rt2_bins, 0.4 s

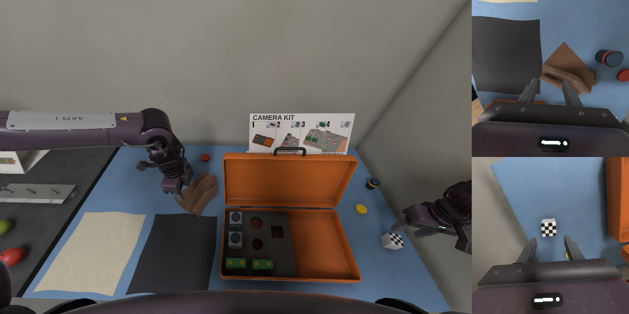R 309 -542 102, 0 0 -100, 26 97 0, 55. L 438 183 132, 0 0 -100, 100 -9 0, 51. Base. Head 0 49. Camera 133 -2 662, 66 0 -75, 0 -100 0

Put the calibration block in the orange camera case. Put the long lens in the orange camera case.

0 123 127 121 128 128 128 126 192 145 128 128 128 117 112 128 128 128 128 128
